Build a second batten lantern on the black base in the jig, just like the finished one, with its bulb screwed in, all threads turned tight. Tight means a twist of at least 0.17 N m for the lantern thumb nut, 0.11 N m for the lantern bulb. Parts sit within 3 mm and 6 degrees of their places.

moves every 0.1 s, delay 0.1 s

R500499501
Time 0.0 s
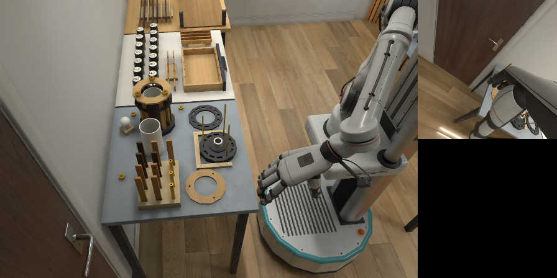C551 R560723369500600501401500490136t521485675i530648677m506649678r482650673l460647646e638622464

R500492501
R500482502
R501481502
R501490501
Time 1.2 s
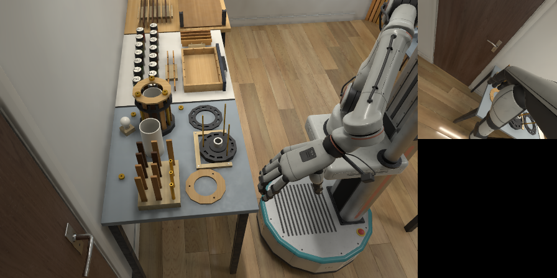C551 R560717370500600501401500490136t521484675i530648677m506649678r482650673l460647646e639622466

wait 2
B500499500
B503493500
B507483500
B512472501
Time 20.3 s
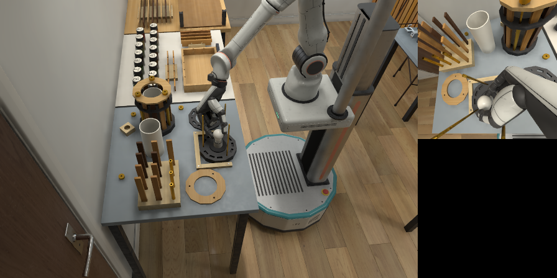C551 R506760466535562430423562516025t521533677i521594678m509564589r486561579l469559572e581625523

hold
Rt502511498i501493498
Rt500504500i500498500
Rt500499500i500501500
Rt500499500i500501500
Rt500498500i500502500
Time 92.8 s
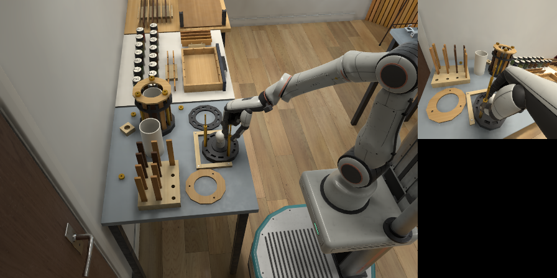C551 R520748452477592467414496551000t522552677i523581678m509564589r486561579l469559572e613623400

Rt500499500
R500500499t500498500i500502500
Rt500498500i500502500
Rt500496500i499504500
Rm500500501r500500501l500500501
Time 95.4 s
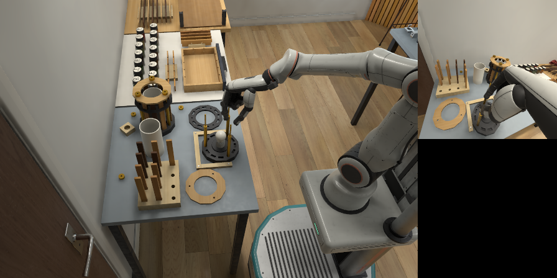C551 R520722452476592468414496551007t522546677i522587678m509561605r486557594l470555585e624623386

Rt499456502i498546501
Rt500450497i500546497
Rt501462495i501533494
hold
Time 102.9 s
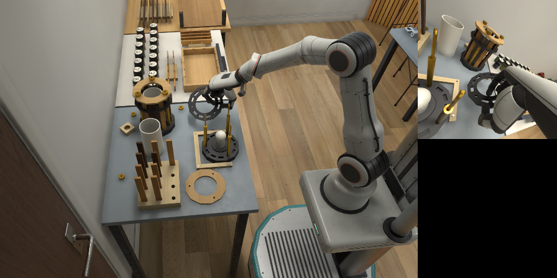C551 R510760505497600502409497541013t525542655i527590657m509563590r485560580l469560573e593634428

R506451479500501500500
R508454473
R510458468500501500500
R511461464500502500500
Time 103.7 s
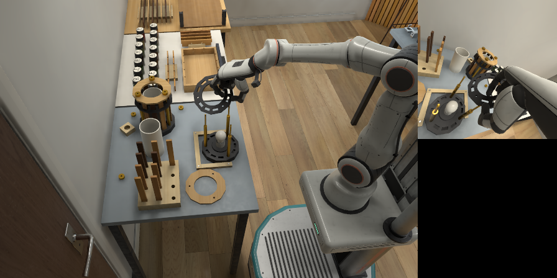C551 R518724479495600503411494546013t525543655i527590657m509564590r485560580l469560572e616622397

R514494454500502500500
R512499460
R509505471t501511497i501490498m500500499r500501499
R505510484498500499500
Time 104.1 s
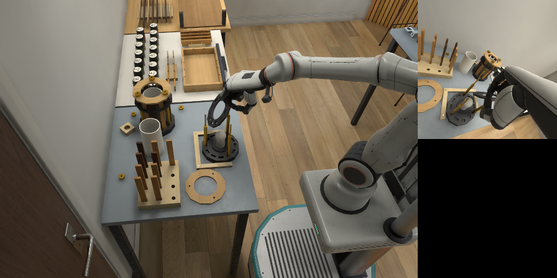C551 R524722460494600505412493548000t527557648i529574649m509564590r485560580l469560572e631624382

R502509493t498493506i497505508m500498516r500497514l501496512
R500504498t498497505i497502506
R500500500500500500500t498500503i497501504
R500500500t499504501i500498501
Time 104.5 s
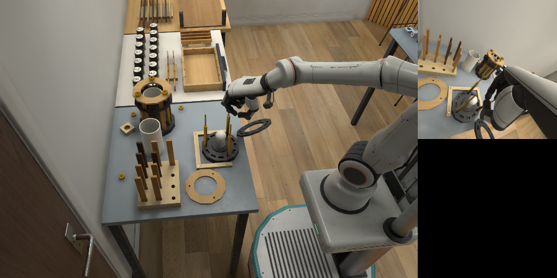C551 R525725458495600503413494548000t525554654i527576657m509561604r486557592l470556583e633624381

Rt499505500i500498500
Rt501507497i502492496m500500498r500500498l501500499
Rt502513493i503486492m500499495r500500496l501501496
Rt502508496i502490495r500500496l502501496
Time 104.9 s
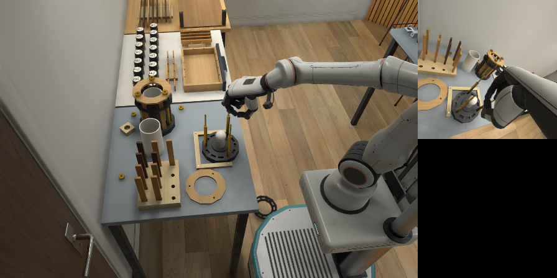C551 R525725458495600503413494548000t524558654i527574657m509562604r486557593l470556584e633624381

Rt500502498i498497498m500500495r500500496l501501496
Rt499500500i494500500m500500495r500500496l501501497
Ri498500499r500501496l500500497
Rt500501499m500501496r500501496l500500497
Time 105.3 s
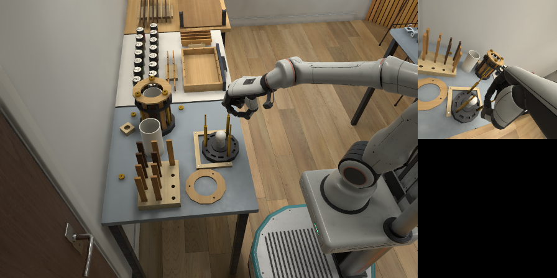C551 R525725458495600503413494548000t524557654i527574657m509561597r486557587l470557579e633624381

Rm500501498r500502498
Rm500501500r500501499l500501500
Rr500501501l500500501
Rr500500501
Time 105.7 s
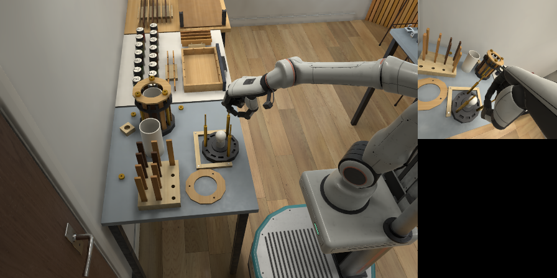C551 R525725458495600503413494548000t524557654i527575656m509562595r486559585l470557577e633624381

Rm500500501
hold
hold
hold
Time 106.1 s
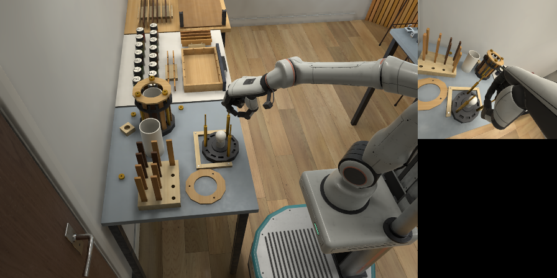C551 R525725458495600503413494548000t524557654i527575656m509562596r486559586l469557578e633624381

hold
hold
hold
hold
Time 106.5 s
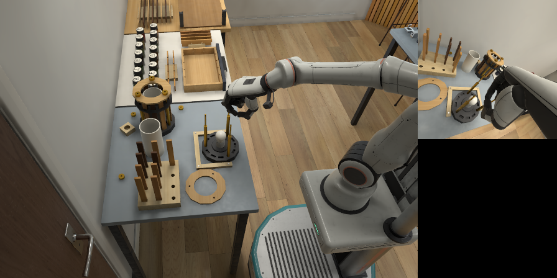C551 R525725458495600503413494548000t524557654i527575656m509562596r486559586l469557578e633624381

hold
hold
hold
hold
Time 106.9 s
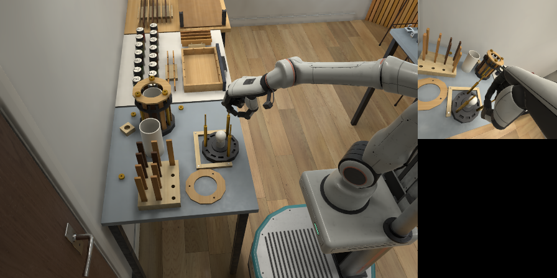C551 R525725458495600503413494548000t524557654i527575656m509562596r486559586l469557578e633624381

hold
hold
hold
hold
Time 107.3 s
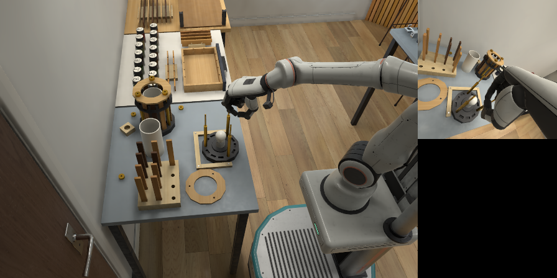C551 R525725458495600503413494548000t524557654i527575656m509562596r486559586l469557578e633624381

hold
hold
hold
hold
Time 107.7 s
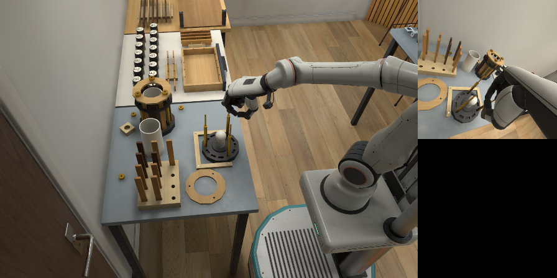C551 R525725458495600503413494548000t524557654i527575656m509562596r486559586l469557578e633624381

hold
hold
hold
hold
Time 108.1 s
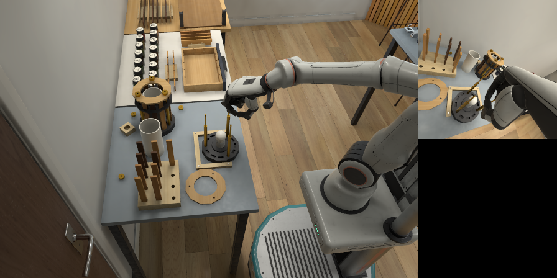C551 R525725458495600503413494548000t524557654i527575656m509562596r486559586l469557578e633624381

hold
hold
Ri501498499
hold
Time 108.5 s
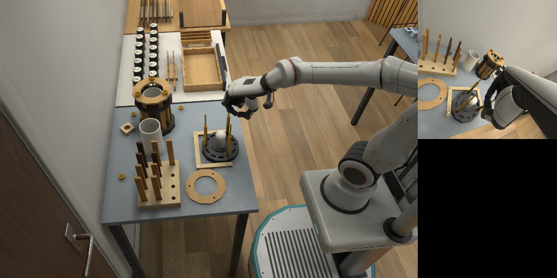C551 R525725458495600503413494548000t524557654i527575656m509562596r486559586l469557578e633624381

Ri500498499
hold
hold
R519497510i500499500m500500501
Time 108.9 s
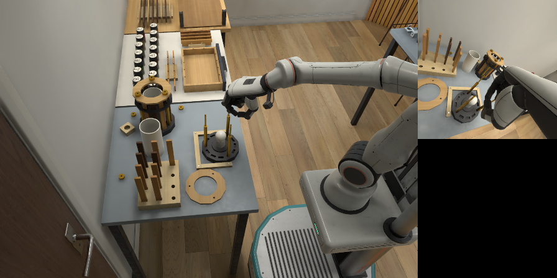C551 R525725458495600503413494548000t524557654i527574656m509562596r486559586l469557578e633624381

R539495521t500493502i499508501m500500503r500499503l501500502
R546494525t500482501i498520501m500498505r500499506l500500504
R546495526t499477501i497524500m500498506r500499507l500501504
R546498527t499481500i497519499m500499505r500499504l500500502
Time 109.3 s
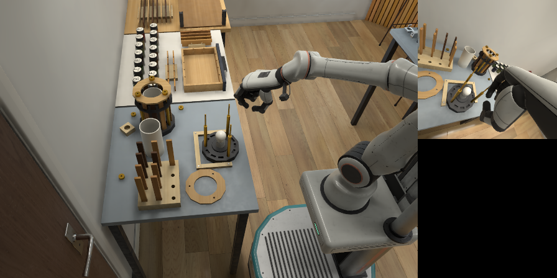C551 R540723466494600503413493548007t524546655i525588657m509561600r486558590l469557580e633625375

R544502527m499502504r500500503l500500502
R543508528t500497500
R541514529499501497500l500499502
R539520530i500499500l501499501
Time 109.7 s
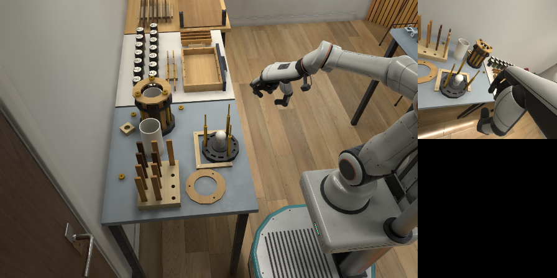C551 R559724478494600503413493548029t523532655i523601656m509562605r486557594l469557583e627625373

R536523530499500497500l501499501
R535525530499500497500l501499501
R535526530500501497500
R535526529500501497500
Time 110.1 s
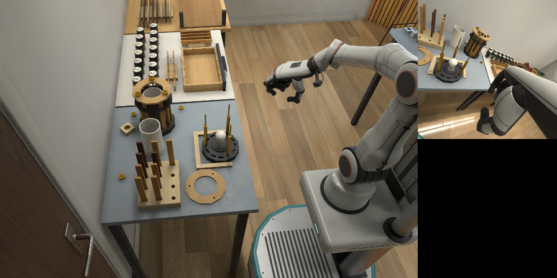C551 R575734492496600501413496549028t523532655i523600656m508562605r486557594l470556584e620623386

R535525528500501497500
R534525528
R533524528500501498500
R526520523500501498500
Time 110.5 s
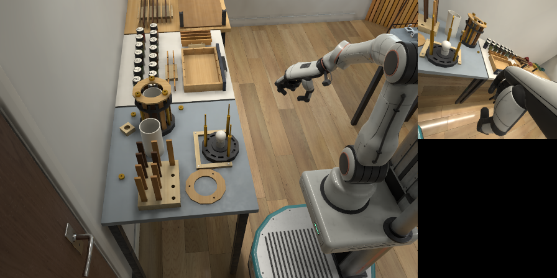C551 R590746504498600500413499549028t523532655i523600656m508562605r486557594l470555585e619623404

R519514516
R510507507501500498500
R503501502
hold
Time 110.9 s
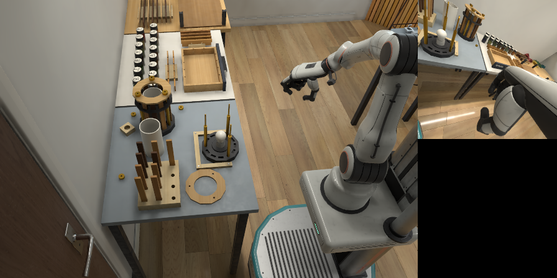C551 R597751511500600499413500550028t523532655i523600656m508562605r486557594l470555585e621625415

hold
hold
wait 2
R499500500
hold
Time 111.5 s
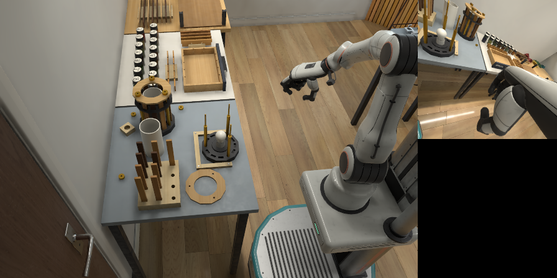C551 R597751511501600500413500550028t523532655i523600656m508562605r486557594l470555585e621625415

hold
hold
R500495499500508500500
R501490500500516500500
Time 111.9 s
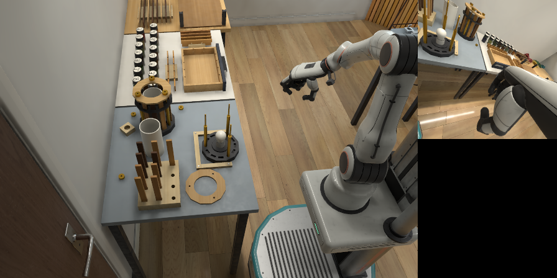C551 R596751511501600500414501551028t523532655i523600656m508562605r486557594l470555585e621625415

R501487499500518500500
R501487499500518500500
R501487499501518500500
R501487499501518499500
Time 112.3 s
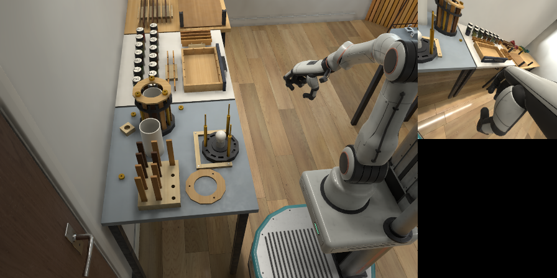C551 R597746511500600499429501570028t523532655i523600656m508562605r486557594l470555585e620623406

R501487499500518499500
R500488499500517499500
R501488499500517499500
R501487500501518500500
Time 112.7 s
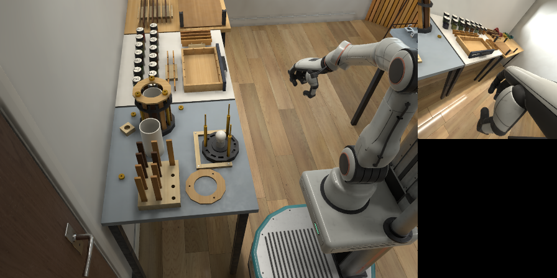C551 R598741511501600499453501588028t523532655i523600656m508562605r486557594l470555585e619622396

R501488500501517500500
R500490499500515499500
R500490499499515499500
R500489500500515499500
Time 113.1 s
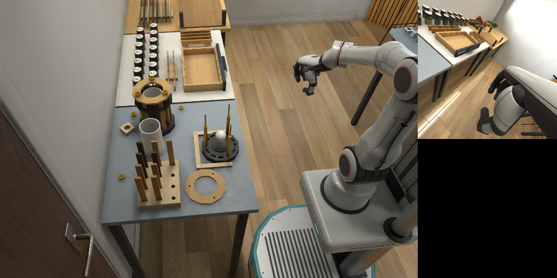C551 R598736511500600500477500597028t523532655i523600656m508562605r486557594l470555585e620622389

R501489500500515499500
R501489499500516499500
R502489500500518499500
R502488500500518499500
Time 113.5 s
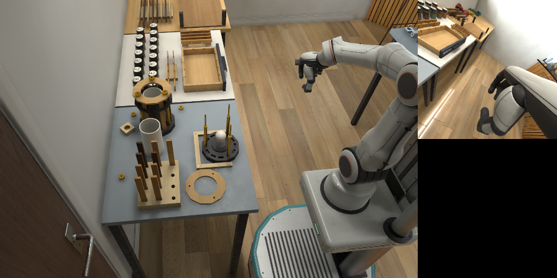C551 R598732511500600500497500600028t523532655i523600656m508562605r486557594l470555585e621623385

R501488500499518499500
R501488500499518499500
R502488500499518499500
R502488500500518499500
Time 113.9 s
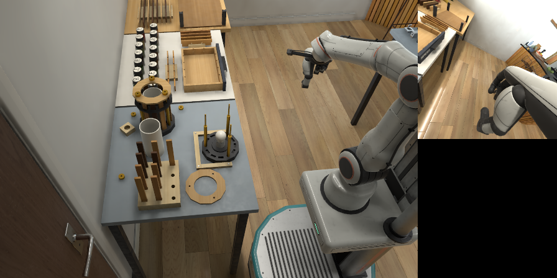C551 R599726511500600500528500596028t523532655i523600656m508562605r486557594l470555585e621623385

R501488499500518499500
R501489499499518499500
R501489499499518499500
R501489500499518499500
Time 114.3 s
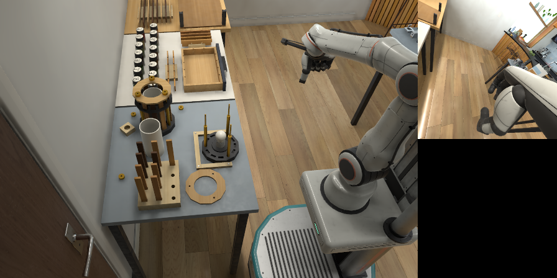C551 R600720511500600501553500585028t523532655i523600656m508562605r486557594l470555585e621622387

R502488499499519500500
R501488499498519500500
R501490499498517499500
R501492500499513499500
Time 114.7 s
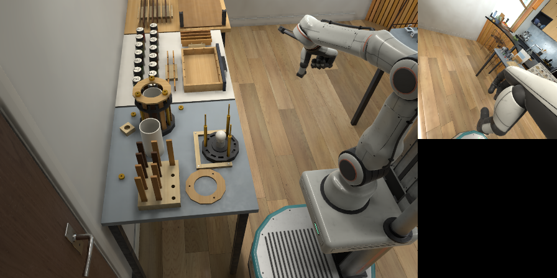C551 R600715511500600501574500567028t523532655i523600656m508562605r486557594l470555585e619622392

R501495499499509500500
R500497499499505500500
hold
R500500499
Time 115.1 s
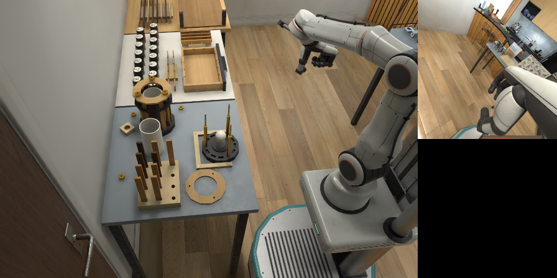C551 R601713512500600500582500558028t523532655i523600656m508562605r486557594l470555585e618622396

hold
hold
R483492490499492500500
R466484481498484501500
R458480476497481501500
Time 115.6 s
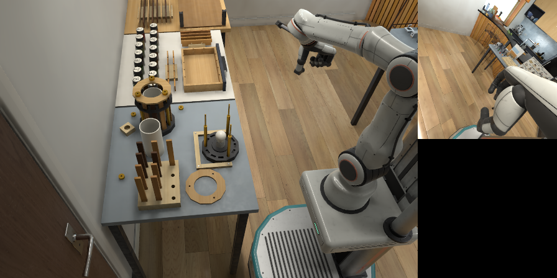C551 R596711509500600499576501564028t523532655i523600656m508562605r486557594l470555585e618622395

R459481478497481501500
R459481479497481502500
R459481478497481502500
R459481477497481502500
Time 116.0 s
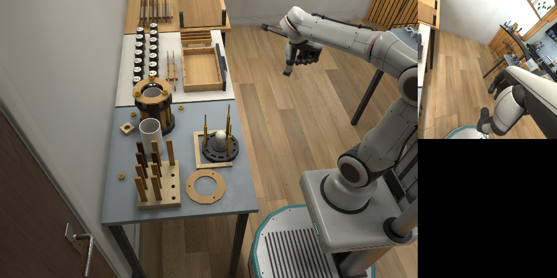C551 R579703499500600495556504583028t523532655i523600656m508562605r486557594l470555585e623623388

R460481477497481502500
R459481477496481503500
R460481477496481503500
R461482474497481502500
